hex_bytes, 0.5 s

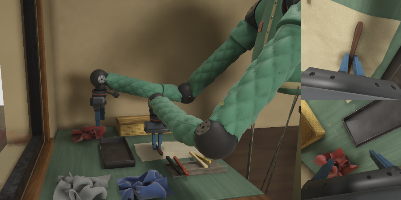R -243 355 1360, 0 100 0, -1 0 -100, 110. L 33 450 1256, 0 100 0, -97 0 -23, 14. Base. Camera 467, 0 18 98, 100 -1 0

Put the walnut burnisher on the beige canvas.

800800800800800800000807800829800800800E94800800800
